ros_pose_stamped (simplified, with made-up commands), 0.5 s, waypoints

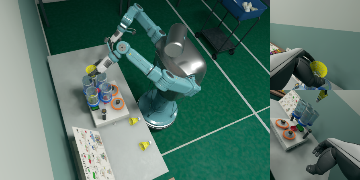R 435 -297 302, 0 -1 -100, 96 28 -1, 42, tips 15 18 125, 21 76 125, 4 75 125. L 688 -7 482, 51 -43 -74, -63 -78 2, 37, tips 15 -11 124, 16 -81 125, 6 -45 63. Base. Camera 821 619 1330, -31 -43 -85, -91 40 13
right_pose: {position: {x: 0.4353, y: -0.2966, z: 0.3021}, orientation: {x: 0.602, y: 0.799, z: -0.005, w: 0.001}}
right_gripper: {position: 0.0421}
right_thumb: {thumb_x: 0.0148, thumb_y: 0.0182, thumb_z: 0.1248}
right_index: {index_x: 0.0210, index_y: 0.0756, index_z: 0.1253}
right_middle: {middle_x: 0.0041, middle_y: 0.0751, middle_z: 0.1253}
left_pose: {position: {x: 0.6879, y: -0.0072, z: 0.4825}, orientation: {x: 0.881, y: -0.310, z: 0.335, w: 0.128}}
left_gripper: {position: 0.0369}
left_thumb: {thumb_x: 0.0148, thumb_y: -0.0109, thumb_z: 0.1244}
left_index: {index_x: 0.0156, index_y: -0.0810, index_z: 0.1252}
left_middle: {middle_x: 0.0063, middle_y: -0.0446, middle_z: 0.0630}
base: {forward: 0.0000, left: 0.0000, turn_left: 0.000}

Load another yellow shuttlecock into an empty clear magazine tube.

right_pose: {position: {x: 0.4353, y: -0.2965, z: 0.3021}, orientation: {x: 0.602, y: 0.799, z: -0.005, w: 0.001}}
right_gripper: {position: 0.0424}
right_thumb: {thumb_x: 0.0150, thumb_y: 0.0182, thumb_z: 0.1248}
right_index: {index_x: 0.0209, index_y: 0.0756, index_z: 0.1252}
right_middle: {middle_x: 0.0041, middle_y: 0.0749, middle_z: 0.1251}
left_pose: {position: {x: 0.7119, y: -0.0405, z: 0.4405}, orientation: {x: 0.846, y: -0.325, z: 0.394, w: 0.153}}
left_gripper: {position: 0.0216}
left_thumb: {thumb_x: 0.0158, thumb_y: -0.0184, thumb_z: 0.1235}
left_index: {index_x: 0.0161, index_y: -0.0735, index_z: 0.1246}
